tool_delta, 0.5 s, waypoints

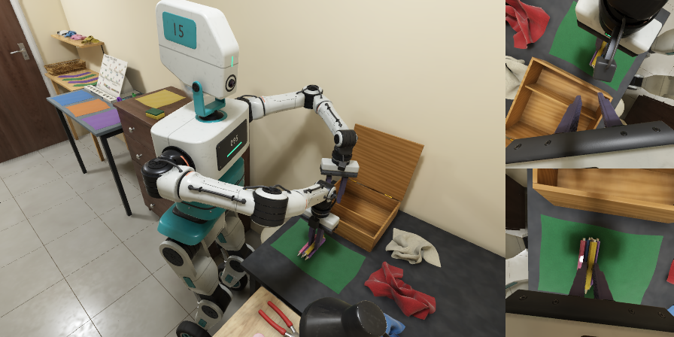R 229 854 717, 0 100 0, 74 0 -67, 15. L 309 742 846, -4 100 -8, -99 -3 11, 40. Base. Camera 883, 0 58 82, 100 0 0

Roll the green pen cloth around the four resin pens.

R500500500500500500515 B500500500
